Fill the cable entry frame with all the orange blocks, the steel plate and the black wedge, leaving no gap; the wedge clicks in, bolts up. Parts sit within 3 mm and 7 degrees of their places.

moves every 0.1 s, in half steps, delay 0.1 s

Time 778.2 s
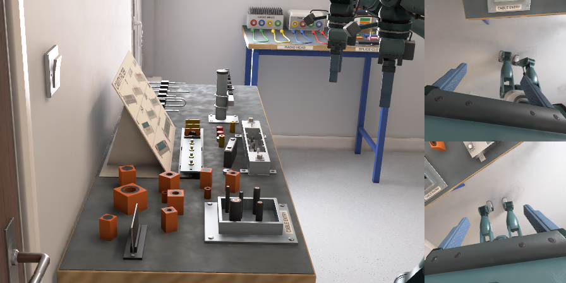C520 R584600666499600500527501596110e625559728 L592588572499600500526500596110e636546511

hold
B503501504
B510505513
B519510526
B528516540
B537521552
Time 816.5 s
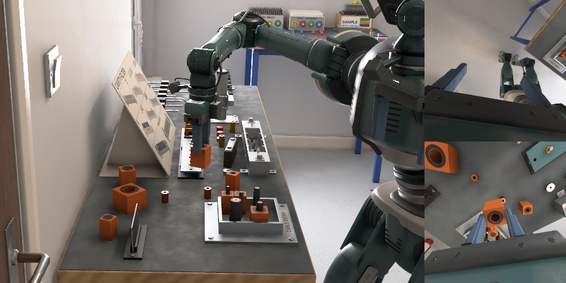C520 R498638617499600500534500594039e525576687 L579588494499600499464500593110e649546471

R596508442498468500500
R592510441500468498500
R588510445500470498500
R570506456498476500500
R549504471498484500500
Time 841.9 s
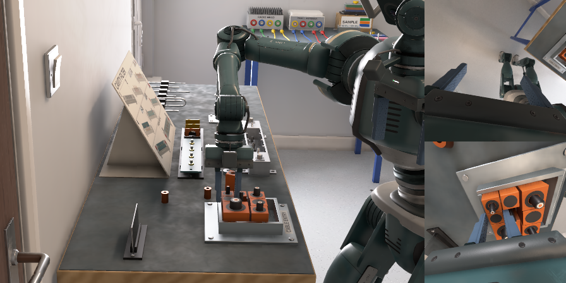C520 R512660592500598479600501501032e516583675 L579588494499600499464500593110e649546471

hold
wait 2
R502476500
R503450505502498500503
R505436521502486500500
R508442540504472501504
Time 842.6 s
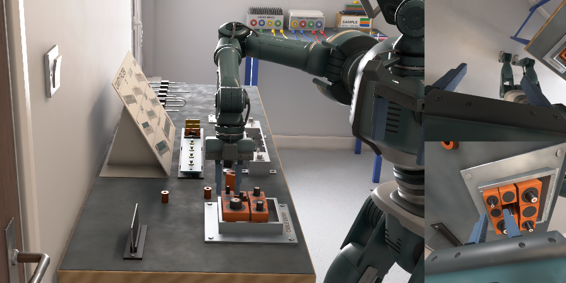C520 R512655592500598480600501502032e517581676 L578588494500600499464500593110e649546471

R507466560507458505500
R509492572509446505503
R508508580511440506500
R509512582511438506500
R509514584511438506500
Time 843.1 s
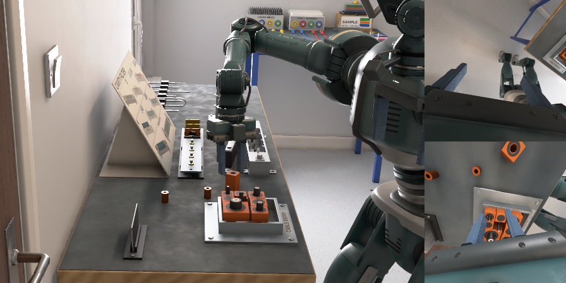C520 R515648610502599488589503546039e525580689 L579588494499600499464500593110e649546471

R509514584509438505505
R507512582509438505500
R508512578509442505500
R507510562510454504500
R503508543508468503500
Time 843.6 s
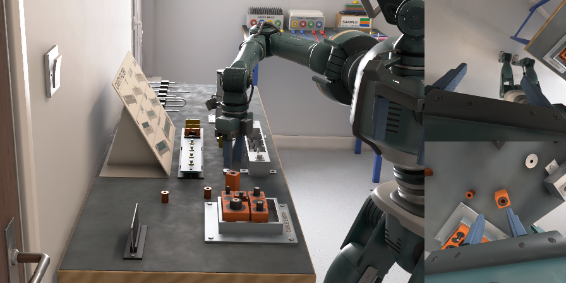C520 R517652632501600498552502585044e540585703 L579588494499600500464500593110e649546471

R501504520504482503500
hold
R500500500
hold
R500502500500502500500
R498518502500506500500
R496536501500508500495
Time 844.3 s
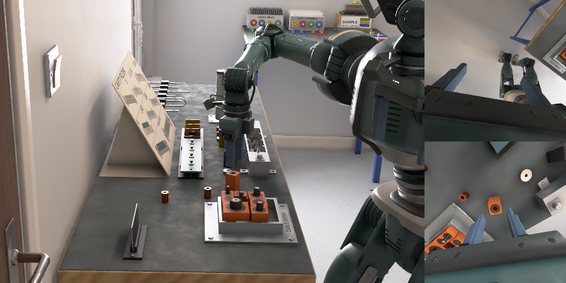C520 R517653636500600500543500590044e544586706 L579588494499600499464500593110e649546471

R498542502
R500536500
R500520500e493496495 Le500500500
R500506500
hold
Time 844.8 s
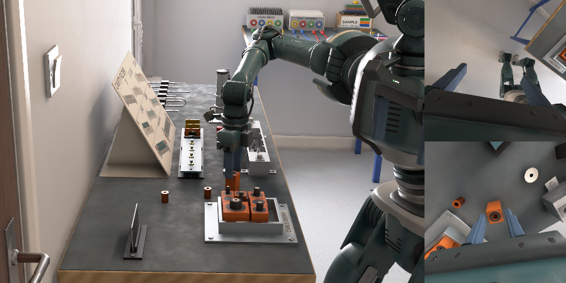C520 R517661636500600500546500589039e542587704 L579588494499600499464500593110e649546471

R502500500500500498478
hold
hold
hold
R500498500
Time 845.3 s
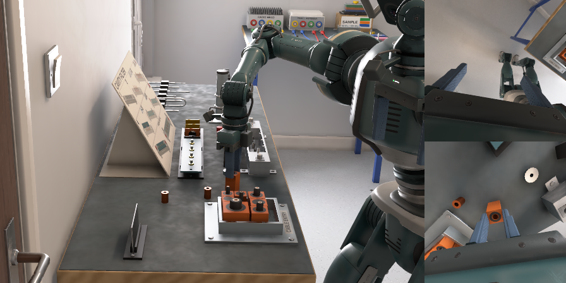C520 R517661636500600500546500589029e542587704 L579588494499600499464500593110e649546471

R500478500
R498454498
R499428492
R501412482
R502418462500494500500
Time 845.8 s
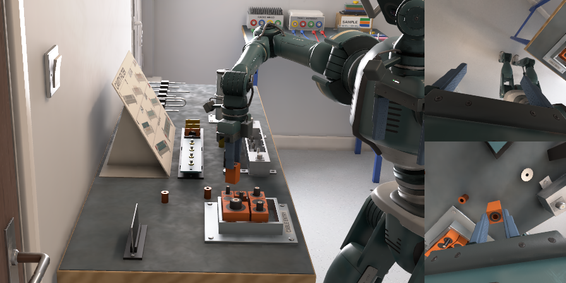C520 R517652635500600500546500589028e543586705 L579588494499600499464500593110e649546471

R503434444500484500500
R505458426500474500500e436454441
R505480416500468500500e430456430
R507498406500466500500e426468418
R507508400498466500500e429476408
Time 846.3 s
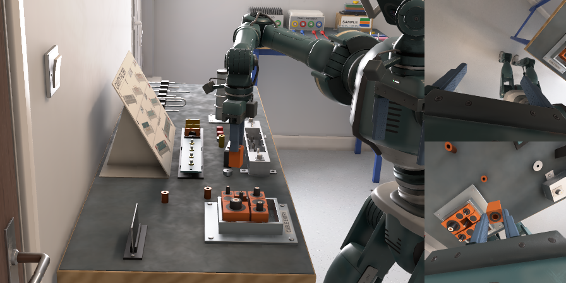C520 R518637620500600501530499595028e530576693 L579588494499600499464500593110e649546471

R507512400498468500500e437478399
R509512406498470502500
R507510426498476502500
R504506448498484500500
R502502474500492500500
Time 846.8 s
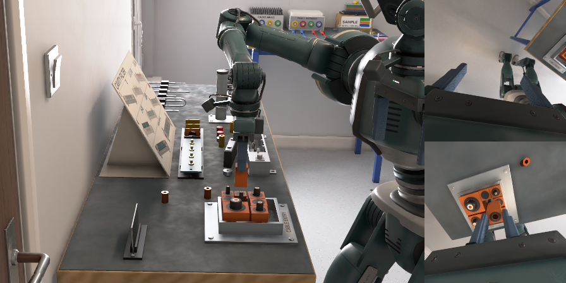C520 R520640595499600500503500600028e515572669 L579588494499600499464500593110e649546471

hold
hold
hold
hold
R500512500
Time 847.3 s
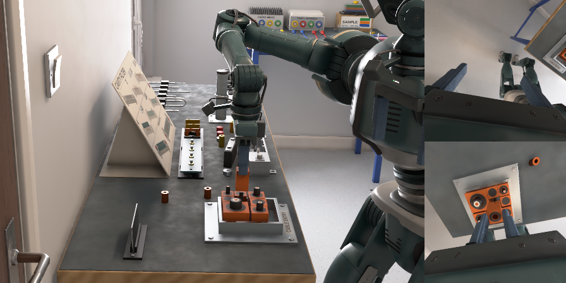C520 R521640592499600500499500600028e514572666 L579588494499600499464500593110e649546471

R500524500
R500534500
R500536500
R500538500
R500538500
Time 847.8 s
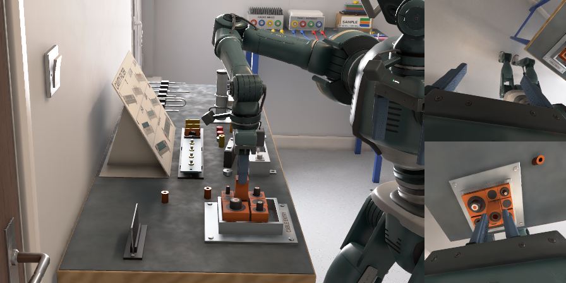C520 R520646592499600500499500600028e513575665 L579588494499600499464500593110e649546471

R500538500
R500536500
R500528500e497508493
R500518500500500500510
R500508500500500500504
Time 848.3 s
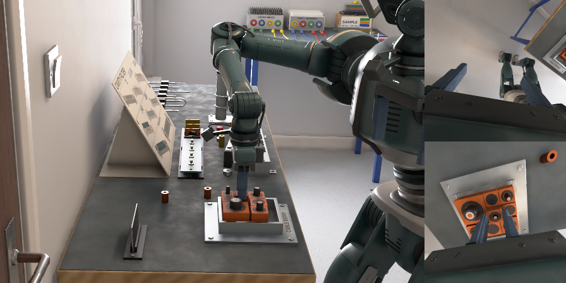C520 R520655592499600500499500600028e511579663 L579588494499600499464500593110e649546471

hold
hold
hold
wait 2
R496476499
R490452496500502500500
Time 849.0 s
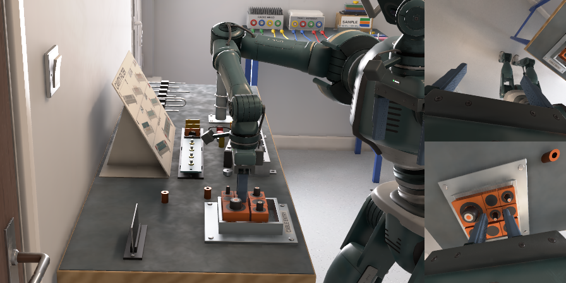C520 R520657592499600500499500600032e511579663 L579588494499600499464500593110e649546471

R474446488500516500500
R455456479500534500497
R438474468500548500500
R429492463500556500500e491494466
R423502462500560500500e490498460
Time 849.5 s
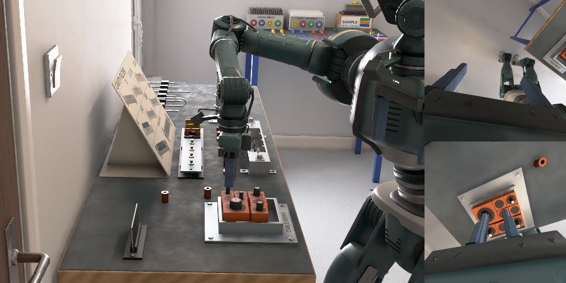C520 R513646589500600500516500599029e511575661 L579588494499600499464500593110e649546471

R421504461500560502500e489502452
R421504461500560502500
R421504461500560500497
R421504461500560500500
R421504461500558502496
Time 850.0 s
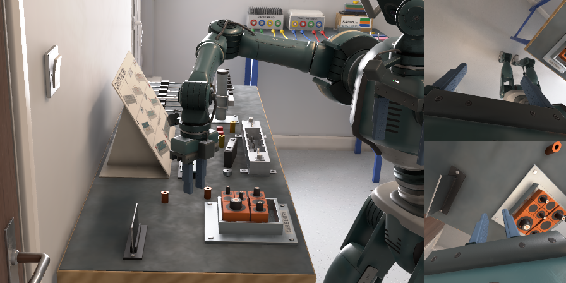C520 R493646578500600500565500576029e509576648 L579588494499600499464500593110e649546471

R421504461500558502500
R419504461500560502500
R421504461502560502500
R427504464502556502500
R442502471500542502500
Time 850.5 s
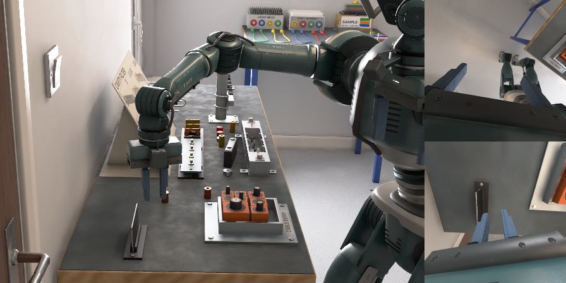C520 R470647567501600500597499525025e508581630 L579588494499600499464500593110e649546471

R458502481500528502497
R477500490500516502497
hold
hold
hold
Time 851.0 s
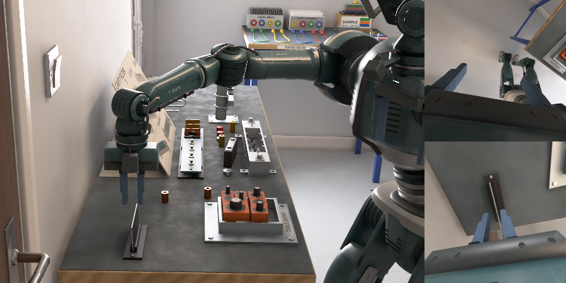C520 R461648562501600500600499501022e510585618 L579588494499600499464500593110e649546471

hold
hold
R503520496
R505540495500500500495
R505546497
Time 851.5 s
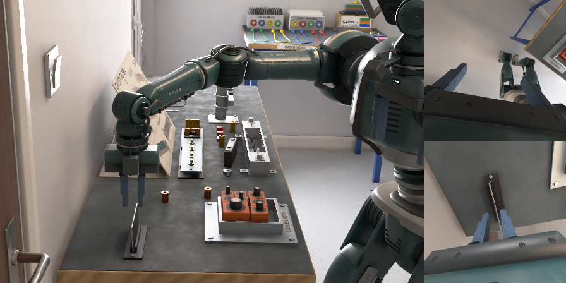C520 R461650562500600500600500501022e510585618 L579588494499600499464500593110e649546471

R500538500
R500522500
hold
hold
R500500500500498500483
hold
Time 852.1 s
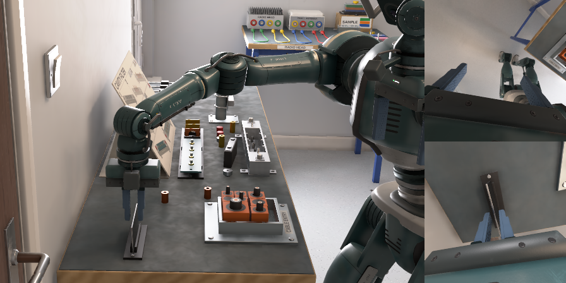C520 R461657561500600500600500501017e511589617 L579588494499600499464500593110e649546471

R500500500500500500500
hold
hold
hold
R500496500
R500476500
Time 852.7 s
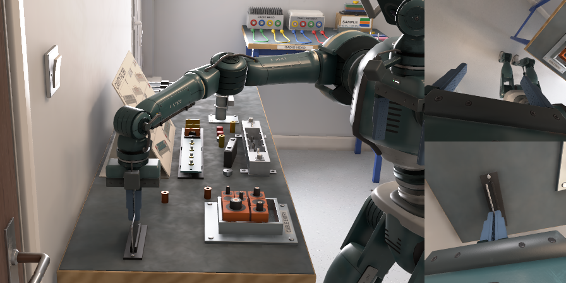C520 R462657561500600500600500501003e511589617 L579588494499600499464500593110e649546471

R500450500
R511422506
R527408510
R550414520e494432562
R572434529e497436574
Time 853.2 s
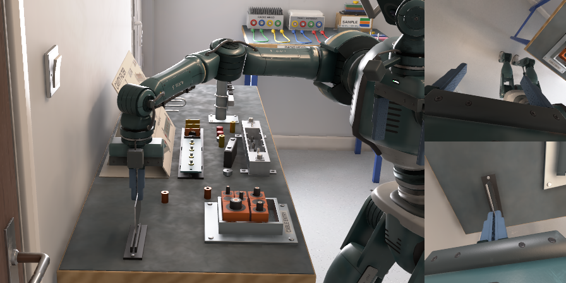C520 R464642562500600500600500502002e510581622 L579588494499600499464500593110e649546471

R589460538
R597480539
R599492540
R601496540
R601500542
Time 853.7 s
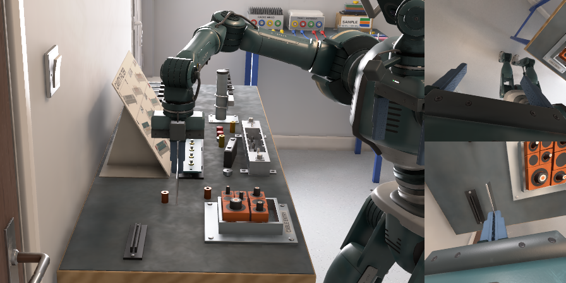C520 R487632572499600500600501502002e510569643 L579588494500600500464500593110e649546471

R601500542e514482555
R601500540500500500500e515482549
R601502540e514486543
R593516537e509494534
R580532531
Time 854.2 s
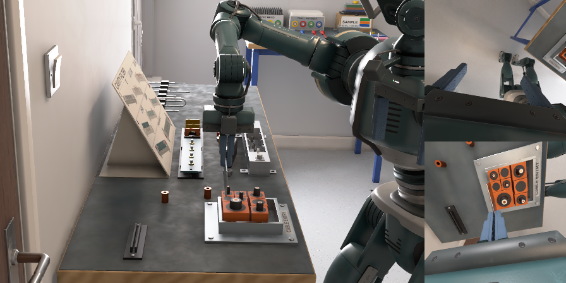C520 R511632582499600500600501502002e513564657 L579588494499600500464500593110e649546471

R550542520
R523542508
R506526501
hold
hold
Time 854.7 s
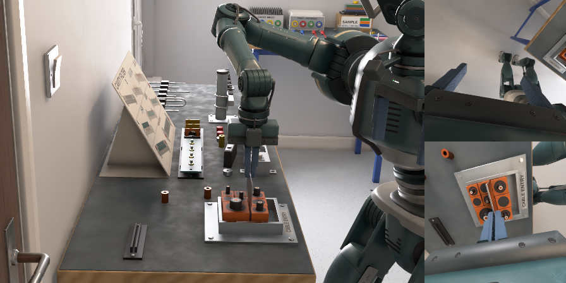C520 R525642588499600500600501502002e513567659 L579588494500600499464500593110e649546471

hold
R500502500
R502506500502500500500
R502510500504500499500
R500510500506500499500
R500510498508500501500
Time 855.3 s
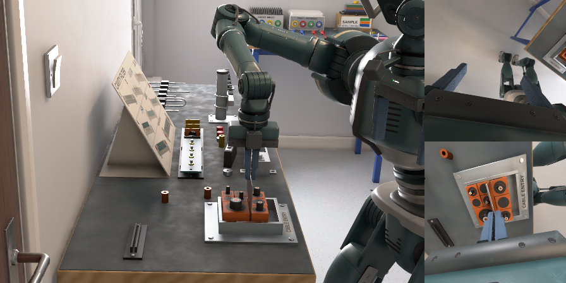C520 R525643588499600502600501501002e512568658 L579588494499600499464500593110e649546471

R500510498508500501500
R500510498506500501500
R500510500504500499500
R500510500
R500510500
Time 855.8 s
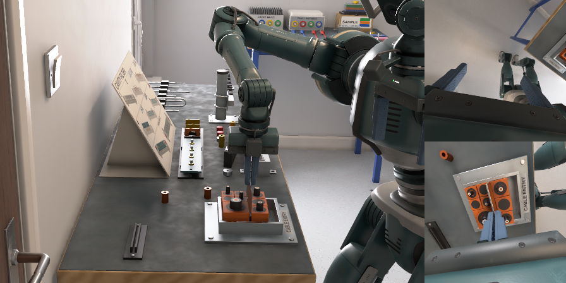C520 R525646587499600507600501502002e511568654 L579588494499600499464500593110e649546471

R500510500
R500510500
R501508496
R501506494
R501504494498500502500
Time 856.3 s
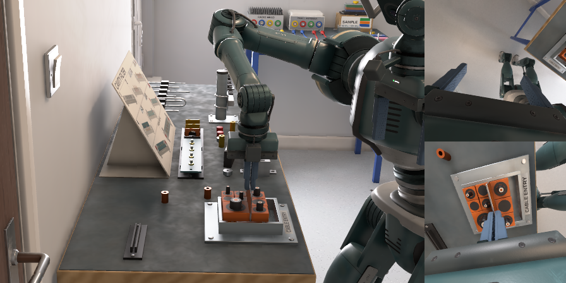C520 R525649587500600508600500502002e511570653 L579588494499600499464500593110e649546471

R500504500496500501500
R500504502492500499500
R500506502492500499500
R502508502494500501500
R501510504494500501500
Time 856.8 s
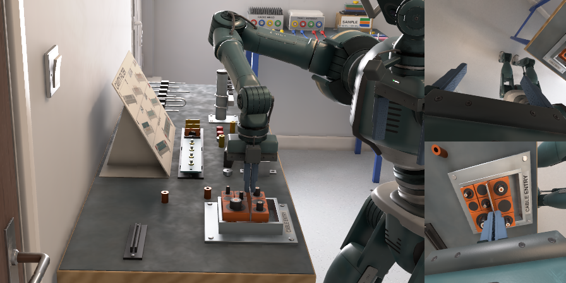C520 R525650587500600504600500502002e511571655 L579588494499600499464500593110e649546471

R501510504494500499500
R499510504
R500510502
R500510500
R500510500e499498494
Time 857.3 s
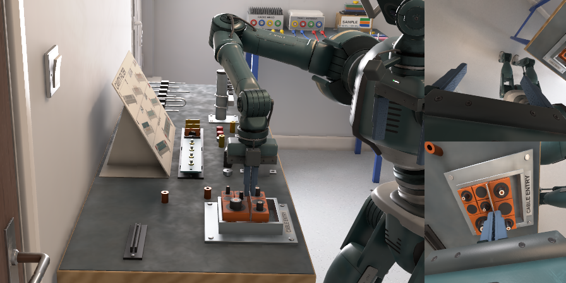C520 R525653588500600500600500502002e511573657 L579588494499600499464500593110e649546471

R500510500
R500510500
R500510500
R500508500
hold
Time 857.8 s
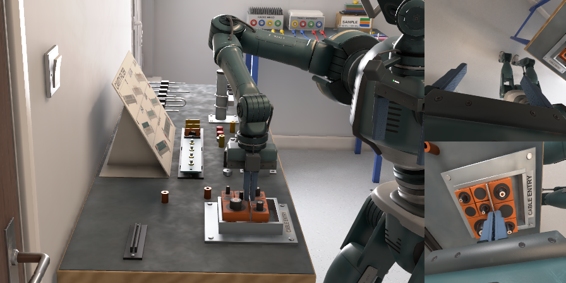C520 R525656588500600500600500501002e510574656 L579588494499600499464500593110e649546471

hold
R500500500500500500510
R500500500500500500507
hold
hold
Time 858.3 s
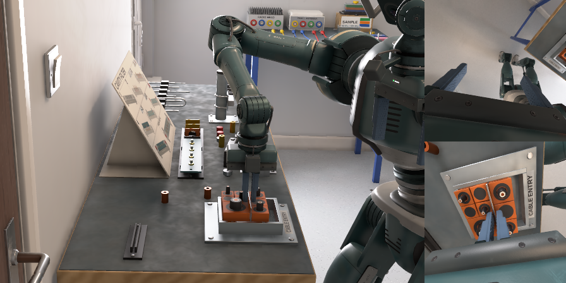C520 R525657588499600500600501501008e510574656 L579588494499600499464500593110e649546471

hold
hold
R499474506
R500450516500504500509
R497448544500522500500
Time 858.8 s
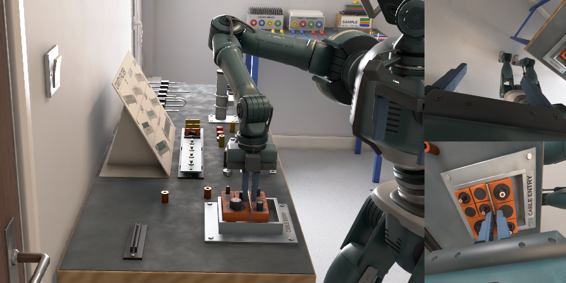C520 R525655588499600500600501501009e511573657 L579588494499600499464500593110e649546471

R494462576500540500514
R493482600500552500500
R495498613500556500513e564516621
R494504614500556500500e578526621
R494506614500558500512e591540615
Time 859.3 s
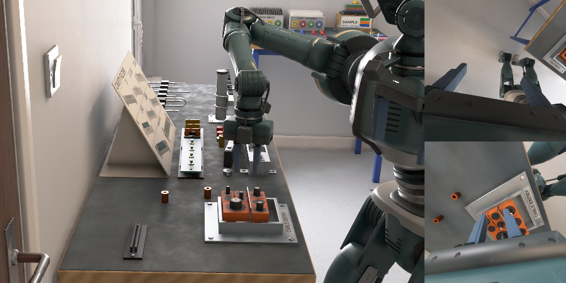C520 R523647609499600500594501466038e521572682 L579588494499600500464500593110e649546471

R492506614502558500500e601554605
R492506614502556498512e613568596
R492506616502556498500
R492508618502558500513
R492506616502558500500
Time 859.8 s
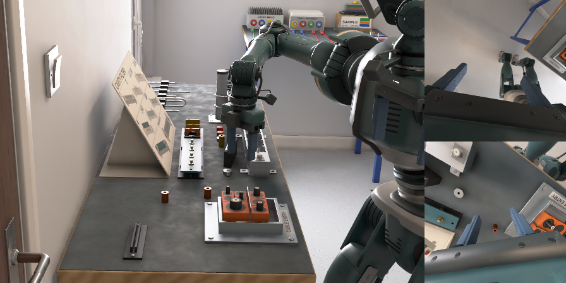C520 R521648636500600499569499427060e550587709 L579588494499600500464500593110e649547471

R490506616502556500513
R492506618502556500500e603548514
R492508618502558500513e587542503
R492506616502556498500e573530501
R491506612502554498507e555520498
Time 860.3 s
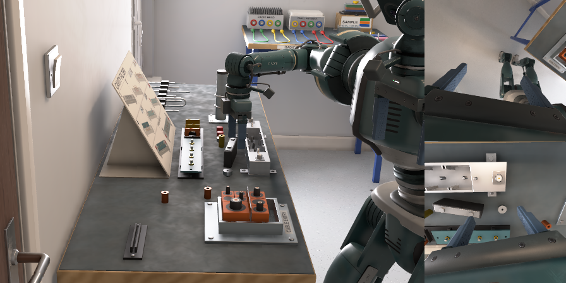C520 R519650670500600499517499401091e579601716 L579588494499600499464500593110e649546471

R492504590502544500500e537516496
R494502562502530500500
R497500534502516500500
hold
R500500502502500500500
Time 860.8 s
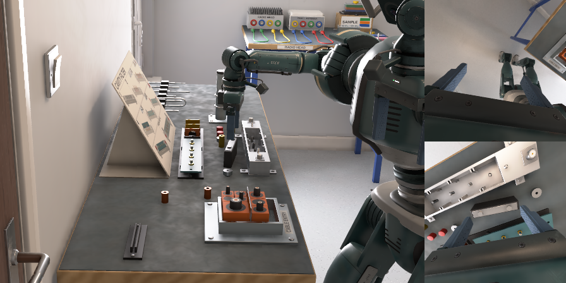C520 R518651690500600499483499401098e589604715 L579588494499600499464500593110e649546471

hold
R498504500
R496516499
R496528499500500500497
R496530499
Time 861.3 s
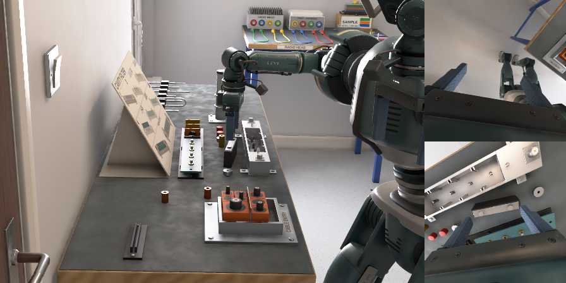C520 R518652690500600500483500401098e588604715 L579588494499600499464500593110e649546471

R498526500
R500520500
R500518500
hold
R500504500500500500497
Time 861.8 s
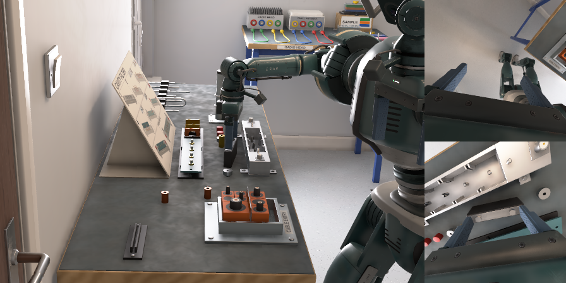C520 R517659690500600500483500402095e588603716 L579588494499600499464500593110e649546471

hold
R500500500500500500476
hold
hold
hold
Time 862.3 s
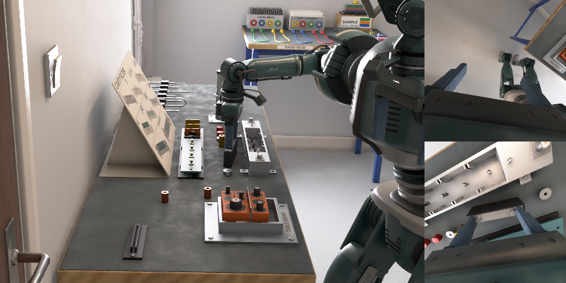C520 R517659690500600500483500402081e588603716 L579588494499600499464500593110e649546471

R500488500e502504500
R500462500e500504500
R499432494e490504498
R499408484e483484503
R500404464e474460508
